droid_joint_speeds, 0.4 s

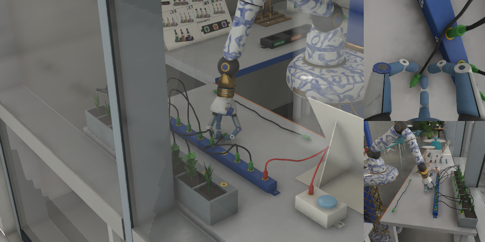R joints 5 48 -1 110 55 12 -1, 556 -8 12, 27 14 -95, 54 -84 3, 22, tips 0 -22 133, 14 8 132, -16 9 132. Torso joints 577. Base. Camera 1644 1354 1013, -50 -73 -47, -81 59 -5

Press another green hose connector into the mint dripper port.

[-0.11, -0.07, -0.11, 0.09, -0.06, 0.04, 0.06, 0.75, 0.000, 0.000, 0.000, -0.001, 0.002, 0.001, 0.000, 0.000, 0.000, 0.000, 0.000, 0.000, 0.000]
